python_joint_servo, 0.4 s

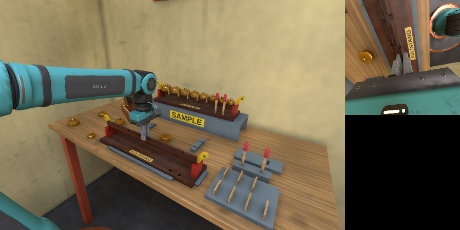R joints -23 -23 122 0 80 -91, 392 144 94, 0 0 -100, -91 -41 0, 6. Base. Camera 147 -459 479, 48 78 -41, 85 -52 1
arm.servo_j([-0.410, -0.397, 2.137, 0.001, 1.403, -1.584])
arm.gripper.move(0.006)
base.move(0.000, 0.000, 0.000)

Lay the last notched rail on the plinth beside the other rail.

arm.servo_j([-0.411, -0.394, 2.168, 0.001, 1.369, -1.584])
arm.gripper.move(0.000)
